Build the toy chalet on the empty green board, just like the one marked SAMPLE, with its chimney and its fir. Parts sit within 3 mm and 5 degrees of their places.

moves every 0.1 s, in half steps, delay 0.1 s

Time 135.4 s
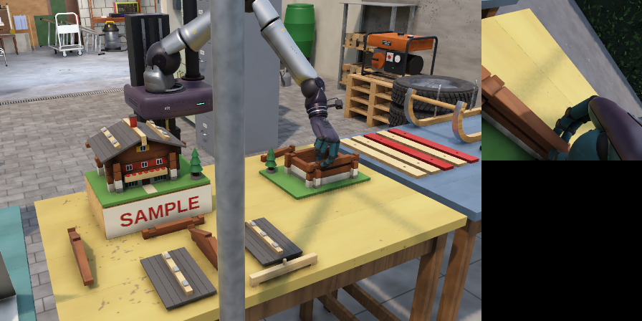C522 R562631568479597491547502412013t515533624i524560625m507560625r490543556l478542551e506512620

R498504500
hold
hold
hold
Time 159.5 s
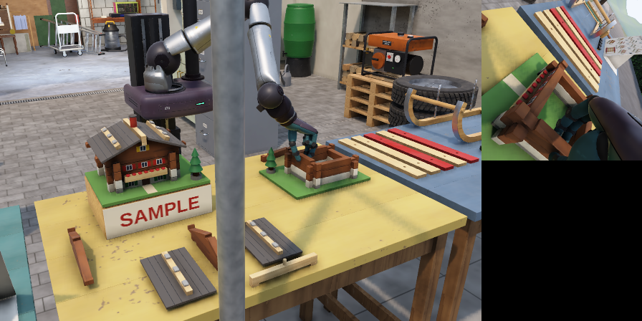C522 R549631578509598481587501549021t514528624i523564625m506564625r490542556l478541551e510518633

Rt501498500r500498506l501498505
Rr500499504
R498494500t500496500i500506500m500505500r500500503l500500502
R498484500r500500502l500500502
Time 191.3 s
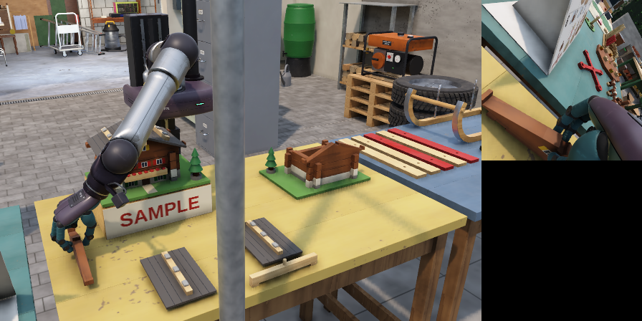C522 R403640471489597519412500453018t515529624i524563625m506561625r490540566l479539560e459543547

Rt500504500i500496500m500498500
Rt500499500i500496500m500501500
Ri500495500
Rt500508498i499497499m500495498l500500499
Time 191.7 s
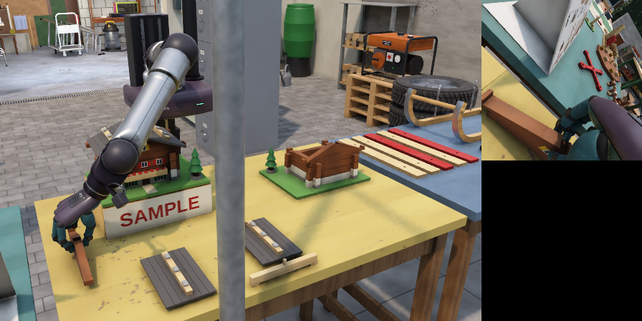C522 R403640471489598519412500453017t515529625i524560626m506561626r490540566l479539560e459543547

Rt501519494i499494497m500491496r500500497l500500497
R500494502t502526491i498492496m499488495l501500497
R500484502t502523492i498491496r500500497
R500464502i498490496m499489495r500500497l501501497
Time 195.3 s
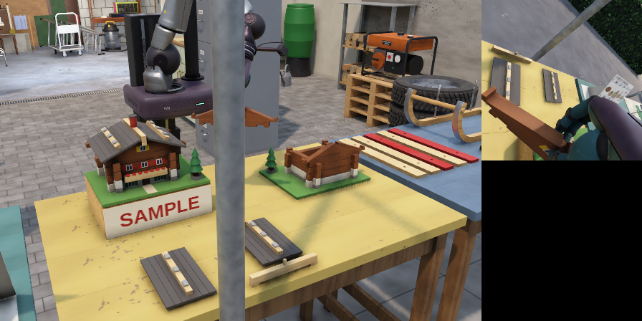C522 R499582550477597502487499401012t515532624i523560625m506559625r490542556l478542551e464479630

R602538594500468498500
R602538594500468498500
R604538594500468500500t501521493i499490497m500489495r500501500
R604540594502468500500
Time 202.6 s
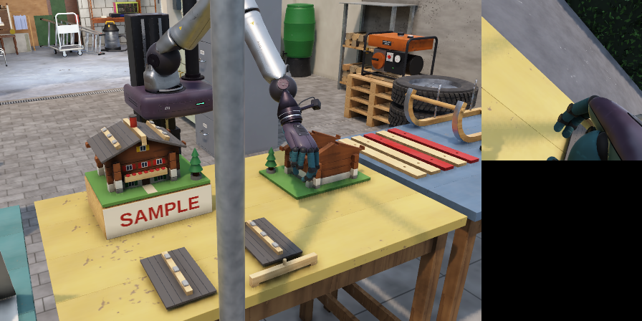C522 R538622514491599495548500412033t515523624i524571625m506571625r490540566l478540559e490507589

R463524364502500492500
R463524364502500492500
R463524364502500494500
R463526362504500494500
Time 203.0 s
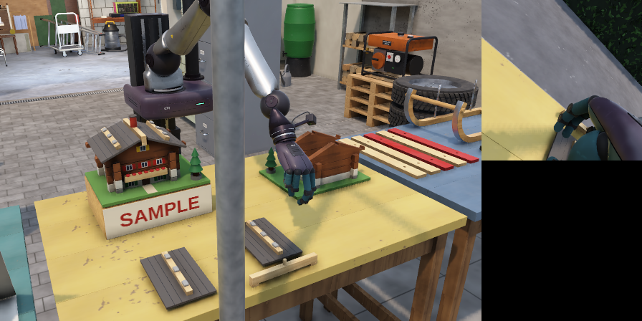C522 R532627492494600497548500412033t515523624i524571625m506571625r490540566l478540559e478516568

R463526362504500492500
R463524364
R463524370502500492500
R469526390
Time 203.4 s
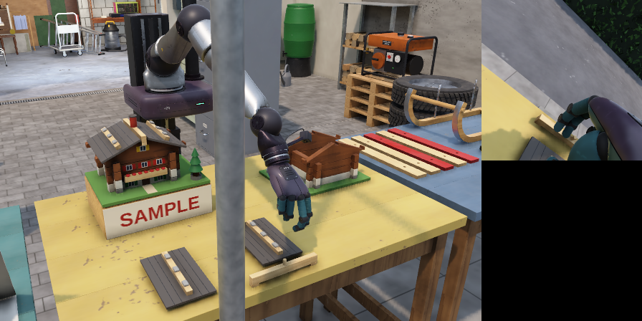C522 R527631469497600499549501413033t515523624i524571625m506571625r490540566l478540559e465533552

R474528412
R482534444500500496500
R488538470
R494534490
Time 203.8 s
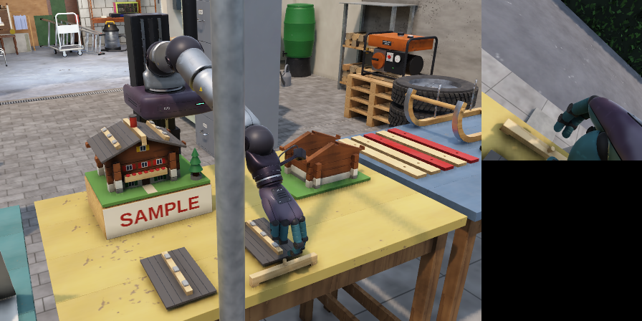C522 R523637457500600500549500413033t515523624i524571625m506571625r490540566l478540559e461549547

R496526498
R498514500
hold
hold
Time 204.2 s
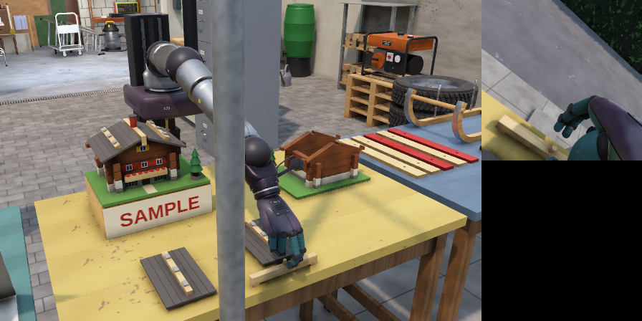C522 R523641456500600500549500413033t515523624i524571625m506571625r490540566l478540559e462552547

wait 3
R500498504
hold
R500496506
hold
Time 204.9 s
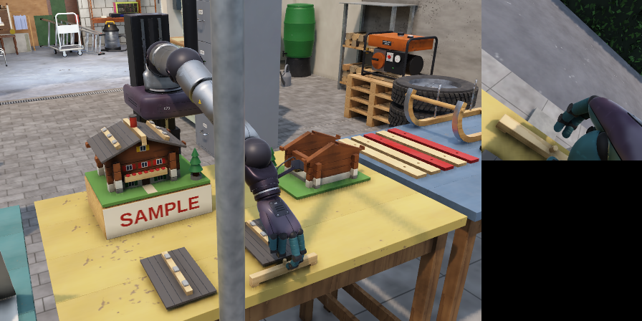C522 R523641457500600500549500413033t515523624i524571625m506571625r490540566l478540559e462552547

hold
R498498502
hold
R498500502t500505500i500496500m500495500
R498508502
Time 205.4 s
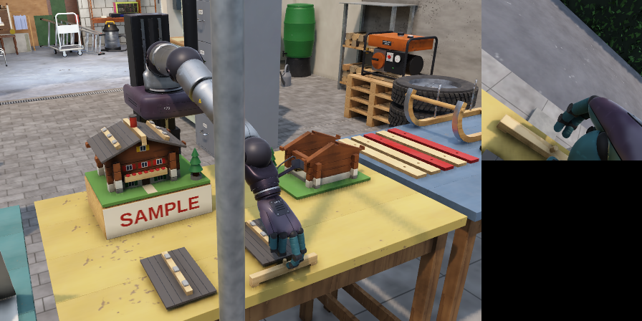C522 R523640457500600500549500413032t515523624i524570625m506570625r490540566l478540559e462552547

R498518502t500505500i500496500m500495500
R498524502t500504500i500495500m500495500
R498524502t500504500m500495500
R498520502t500504500i500495500m500495500
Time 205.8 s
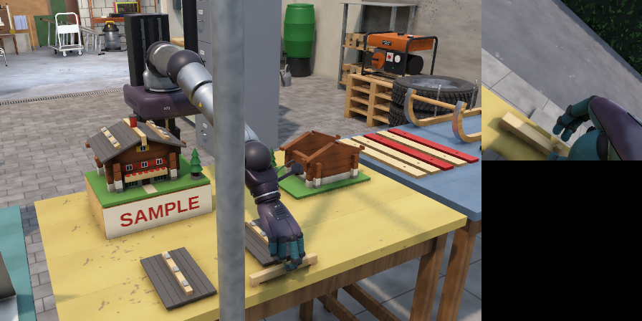C522 R523645457500600500549500413018t515530624i524564625m506562625r490540566l478540559e462555547

R498516502t500504500i500495500m500495500
Rt500504500i500495500m500495500
Rt500504500i500495500m500495500
Rt500499500i500495500m500499500
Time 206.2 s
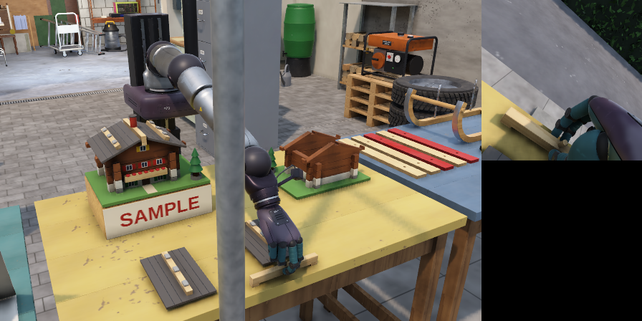C522 R523646457500600500549500413011t515532625i524558626m507558626r490540566l478540559e463556547

hold
Rt501511497i499497499m500495498r500500499l501500499
Rt502521493i498494497m499491496r500500497l501500498
Rt503527490i498491496m499489495l501500497
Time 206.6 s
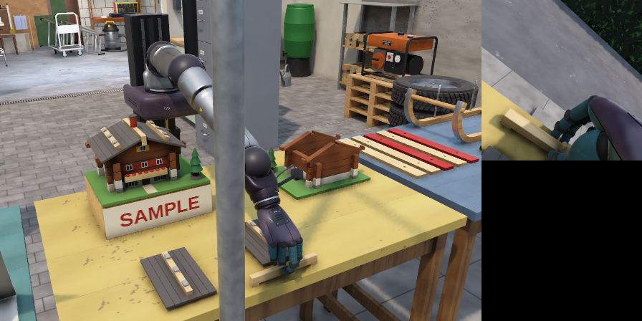C522 R523646457500600500549500413009t515533624i524558625m506557626r490540564l479540558e463556547

Rt502524491i498490496r500500497
R498494502m499488494r500500497l500500498
R498486502r500500497l500500498
R500470504r500500497l500500498
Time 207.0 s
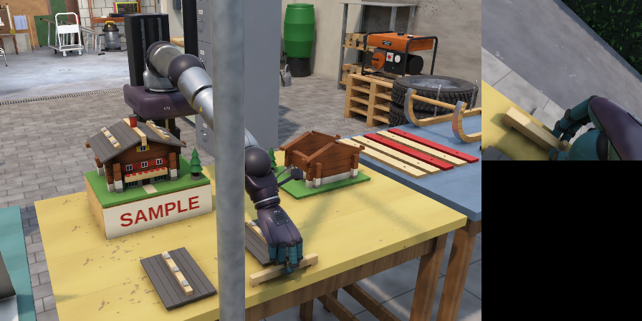C522 R523646457500600500549500413008t515534624i524558625m506557625r490540561l479540556e463556547

R500452506e492466500
R504444518500496500500r500500497l500501498e484452502
R508444538500488500500
R516448562500478500500
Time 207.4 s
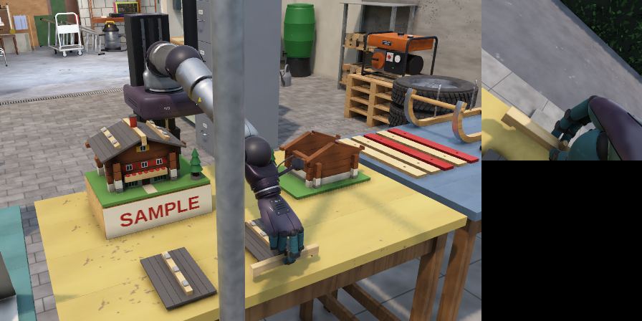C522 R524637460500600499552500414008t515534624i524558625m506557625r491540558l479541553e460548547

R524450588500470500500r499501499l500501498
R533454608500464500500
R535456622500460500500
R537456626500458500500i498489496r500501499
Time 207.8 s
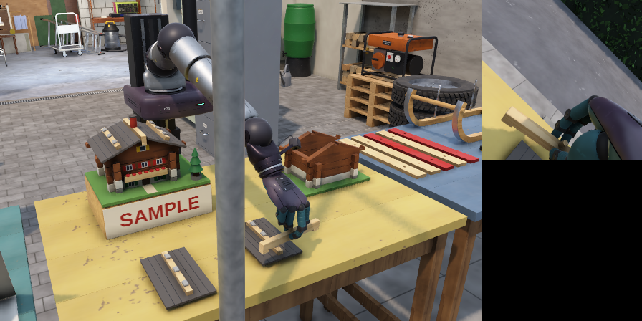C522 R530630478500600499568499427008t515534624i524558625m506557625r490541557l478541551e456533549

R537456628502456500500
R539456628502456500500
R539458630502456500500r500502499
R539456630502456500500
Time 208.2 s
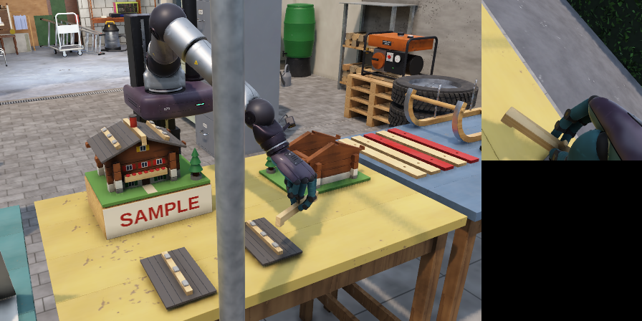C522 R537623499500600499584500446008t515534624i524557625m506557625r490542556l478541551e451523553

R539456628502456500500
R539456628500456500500
R539458628500456500500
R537458628500456500500
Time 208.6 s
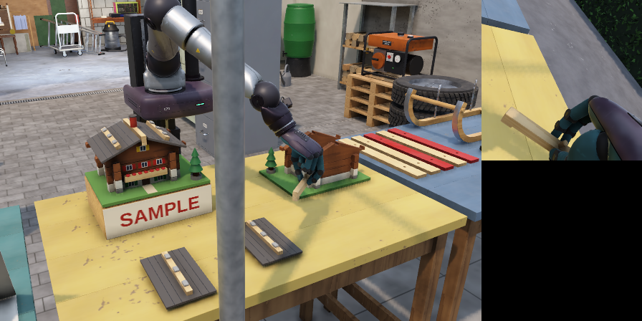C522 R544616520500600499595500469008t515534624i524557625m506557625r490543556l478541551e448517555

R537460628502456500500e486494500
R537462630502456500500
R539466630502454500500
R539470630502454500500
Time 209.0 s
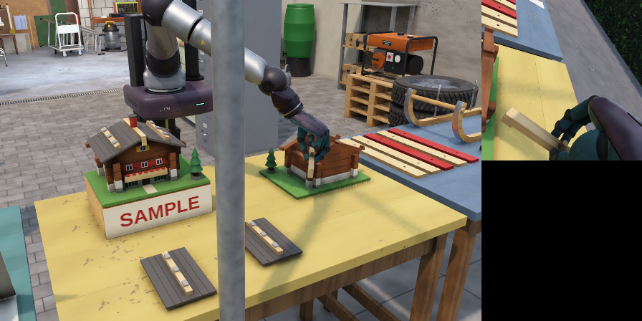C522 R551610541500600499600500494008t515534624i524557625m506557625r490543556l478541551e447515556

R539472632500454500500
R539476632500456500500
R539476632500456500500
R537480632502456500500
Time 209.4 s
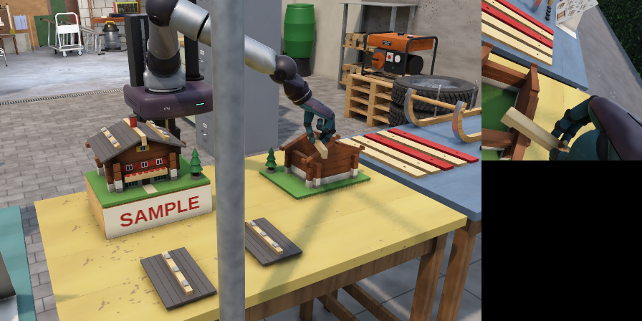C522 R558606562500600499598500520008t515534624i524557625m506557625r490543556l478541551e451515557

R537484630502456500500
R535490622502458500500
R530494606500464500500e546528498
R522502580500472500500e538526498
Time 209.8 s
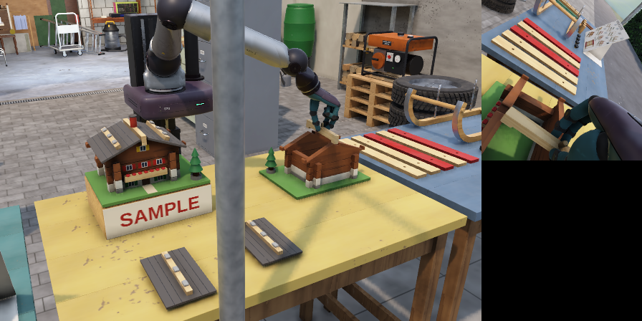C522 R564605580500600499592501540008t515534624i524557625m506557625r490543556l478541551e458518557

R512508554500482500500
R506512530502490500500
R500514516
R498512506
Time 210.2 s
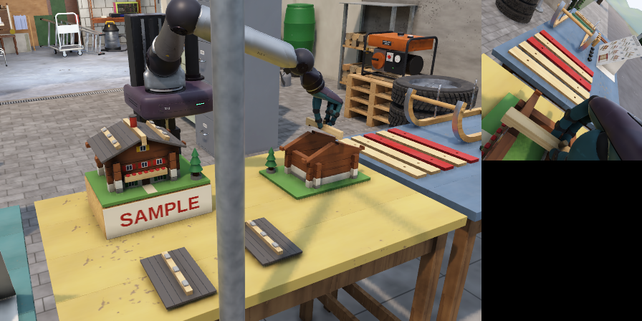C522 R566607587500600500588501547008t515534624i524557625m506557625r490543556l478541551e462521557

hold
R498502500500500498500
hold
hold
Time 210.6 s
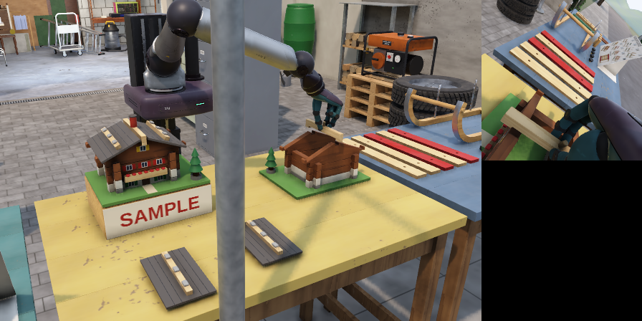C522 R566608587500600500588500547008t515534624i524557625m506557625r490543556l478541551e463522556

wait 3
R496498500
hold
hold
R496510500500498498500
R494520500502498496500
R494524500
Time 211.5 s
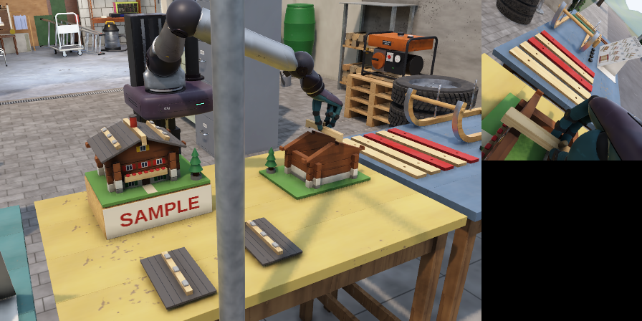C522 R566609587501600500588499548008t515534624i524557625m506557625r490543556l478541551e462523556

R496520498t502522492i497488495
R498514500
R498512500
R496508502
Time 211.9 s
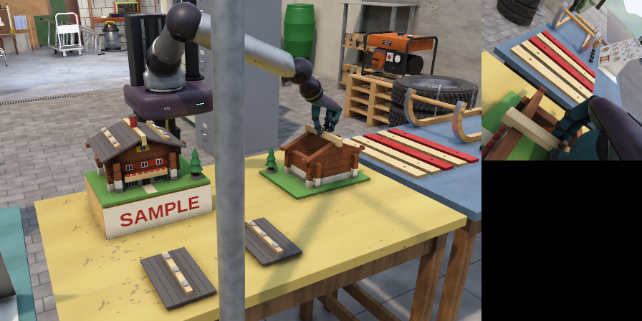C522 R566612587502600501588498548008t515534624i523557625m506557625r490543556l478541551e462525555

R496506500
hold
hold
hold
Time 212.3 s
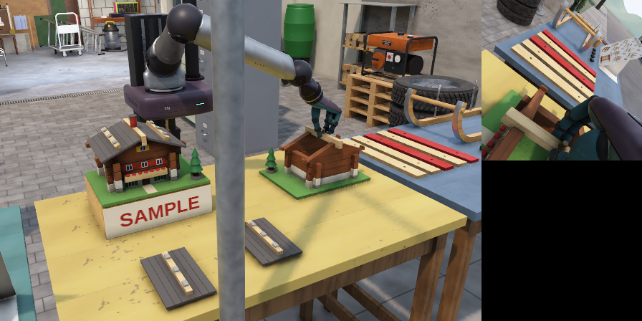C522 R565613587502600501588498548008t515534624i523557625m506557625r490543556l478541551e463526554

Rt501517495i498492497m500491496
R498500502t500506499i499497499m500497499
Rt500499500i500501500m500501500
Rt500497500i501503500m499503500
Rt500495500i500505500m500505500
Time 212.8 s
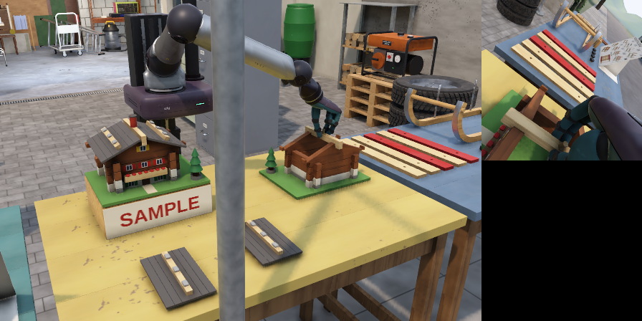C522 R566613587502600501588498548011t514532625i523558625m506558626r490543556l478541551e463526555

Rt500494500i500508500m500509500r500500503l500499501
Rt501497500i500506500m501506500r500499504l501498505
Rr500498507l500499504
R496498500r500499504l500499503
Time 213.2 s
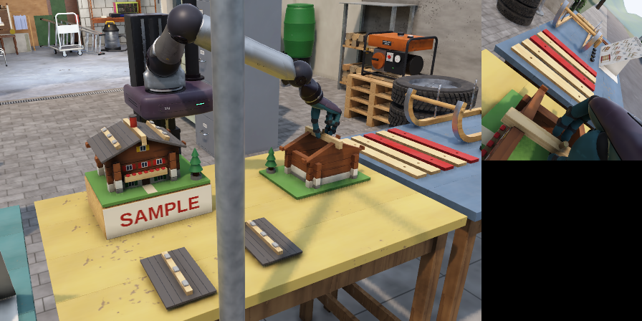C522 R566614587502600501588498548024t515527625i523566625m506566626r490542559l479540554e463526555

R496492500t500496500i500505500m500505500r500501503l500500502
R496484500r500500502
R498468502l500500502
R498450502r500500502
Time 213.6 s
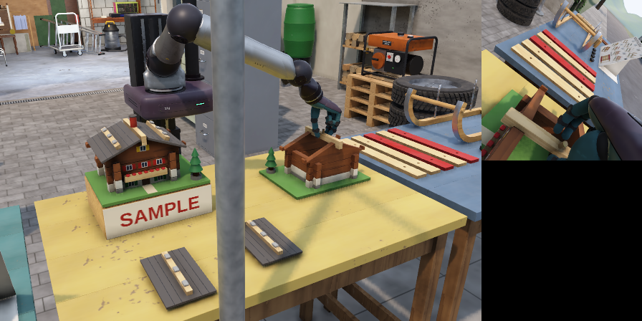C522 R565612587502600501588498548031t515524625i524570625m506570626r490542563l478540557e462525555

R494444496500502500500r500500502l500500502
R488450486500508500500
R474466470500520500500r500499501
R460480452502534500500l501500501
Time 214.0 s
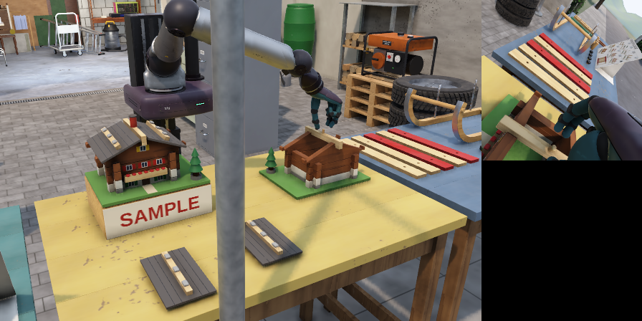C522 R564604585502600501590498544033t515523625i524571625m506571626r490541566l478540559e459519556

R444494432502546500500
R434504416502558500500
R426512404502564502500
R422518400502568502500
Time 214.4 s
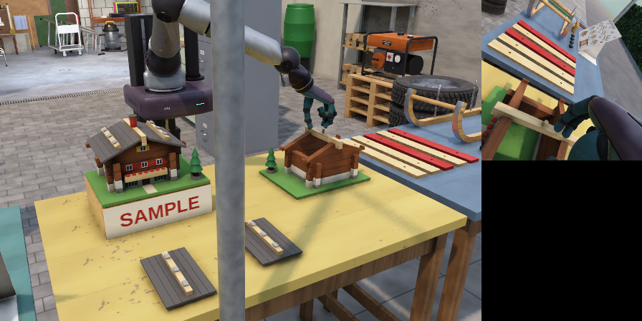C522 R554604572502600501599498516033t515523625i524571625m506571626r490541566l479539559e450508562

R420522398502568500500
R420524398502568500500
R420524398502568500500
R420522398502568500500
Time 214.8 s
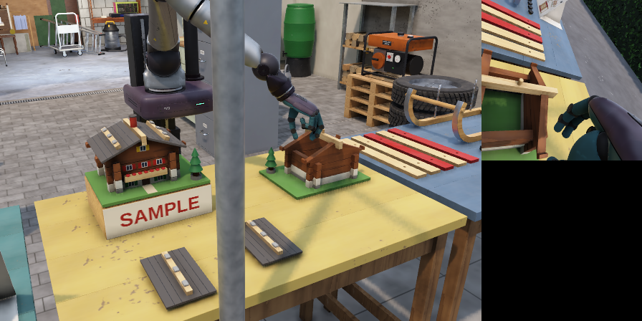C522 R543608558502600502598498481033t515523625i524571625m506571626r490541566l479540559e449497571

R420522398502570498500
R420522398502570498500
R422522396502570498500
R422522396502568500500
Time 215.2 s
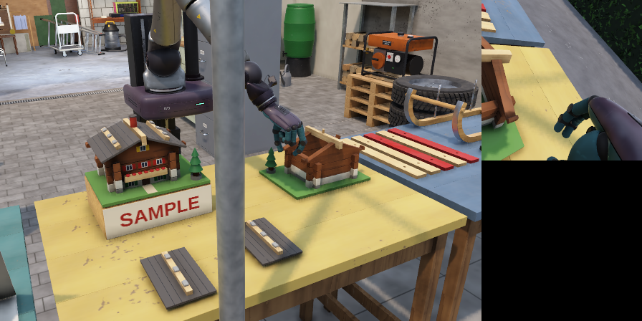C522 R528612539504600503580499440033t515523625i523571625m506571626r490541566l479540559e455492580

R420522398500568500500
R420522398500568498500
R420522398500568498500
R422524398500570498500
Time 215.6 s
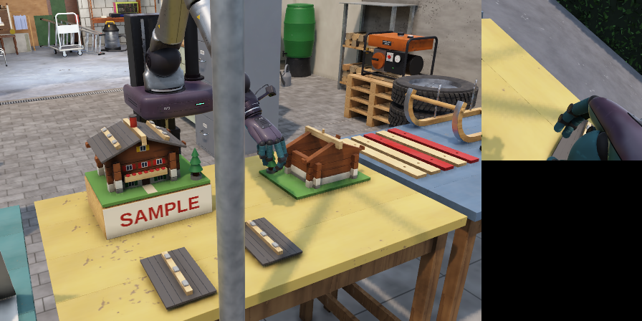C522 R515616521507600503551499414033t515523625i523571625m506571626r490541566l479540559e465493584

R422526400500570500500
R422526400500570498500
R422526400500568498500
R420526400500568498500
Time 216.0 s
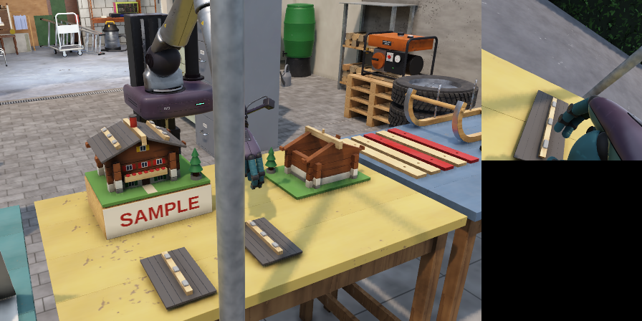C522 R502621505509600500513499401033t515523625i523571625m506571626r490541566l479540559e477500584

R422526400500568498500
R422526400500568498500
R424526400500568498500e562592472
R424526402498568498500e554600466
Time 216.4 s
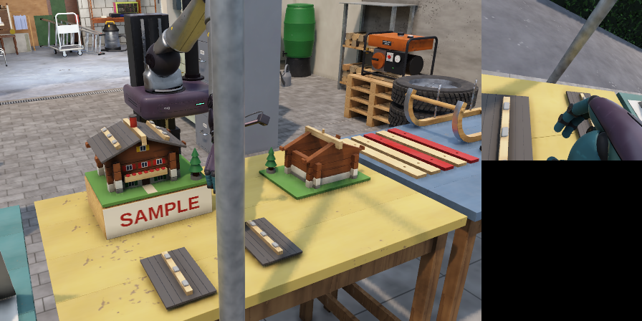C522 R490624490510599497478500402033t515523625i523571625m506571626r490541566l479540559e487512580

R422526402498568498500e542606458
R422526402498570498500e530614452
R422526400498570498500e514620442
R424526402498568498500e494622432
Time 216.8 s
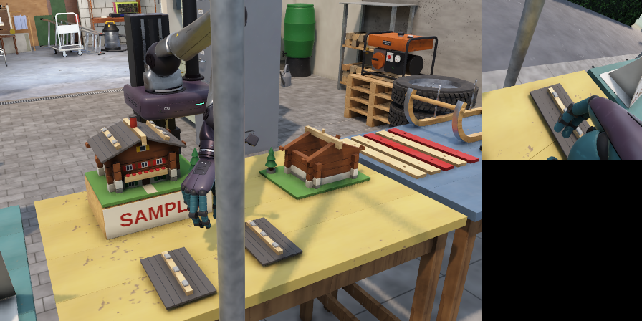C522 R477629473510599493442500419033t515523625i523571625m506571626r490541566l479540559e492530572

R430526408498562498500
R436526420498556498500
R450530440498544500500
R464534460498530500500
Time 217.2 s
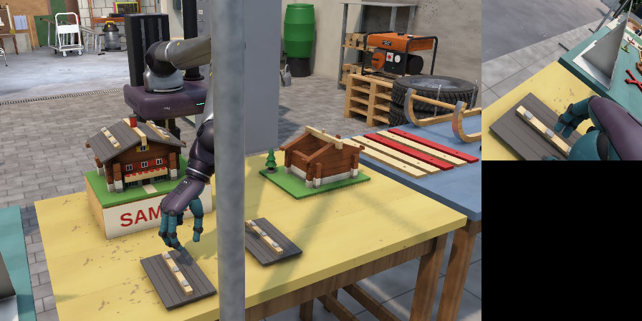C522 R465634456507599489415500447033t515523625i523571625m506571626r490541566l479540559e487547561

R480534478498516500500
R490528490
R496518498
hold
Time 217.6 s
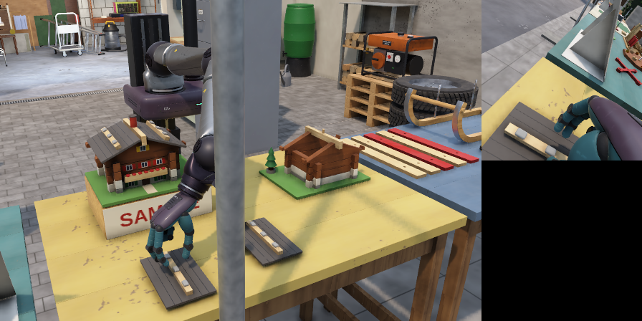C522 R462638453506599488412500453033t515523625i524571625m506571626r490541566l479540559e484554558

R498502502
hold
hold
R498508502t500506500i500496500m500494500
R498518502
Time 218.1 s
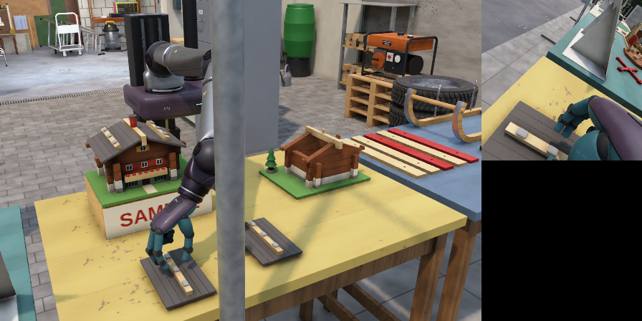C522 R462639453506599487412499453031t515524625i523570625m506570626r490541566l479540559e484555558

R498526502t500506500i500496500
R500526500t500506500i500495500m500494500
R500520500m500494500
R498516502t500505500i500495500m500494500
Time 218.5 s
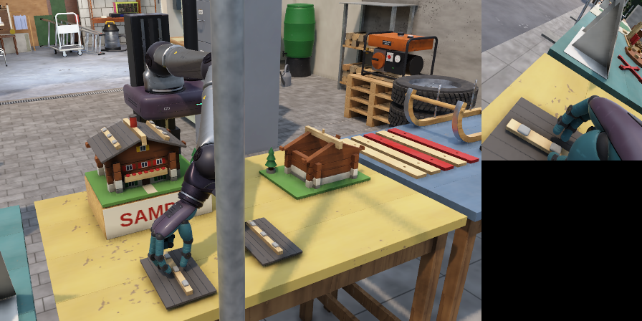C522 R462643453506599487412500453018t515531625i524565625m506563626r490541566l479540559e483558557

Rt500505500i500495500m500494500
Rt500501500i500495500m500494500
Ri500495500m500499499
Rt500500499i500495500
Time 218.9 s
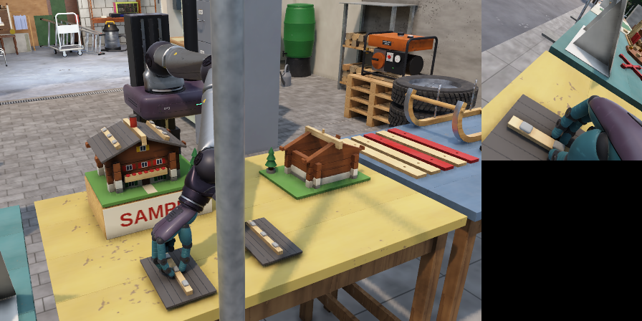C522 R462645453506599487412499453011t515533625i524559625m507558627r490541566l479540559e483558557

Ri500495500
Rt500507498i500499499m500495499
Rt501514497i499496498m500493498r500500498l500500498
Rt501519494i498494497m499491497r500500497
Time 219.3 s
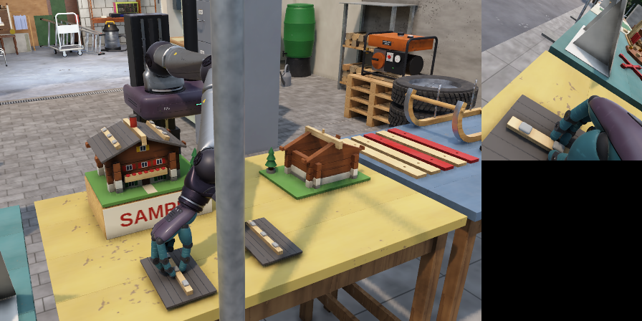C522 R462645453506599487412499453010t515533625i524558625m507557626r490541566l479540559e483559557

R498494502i498493497m499491496l501500497
R498486502r500500497
R498472502i499493497r500500497l501501498
R502454506500498500500m499490496l500500498
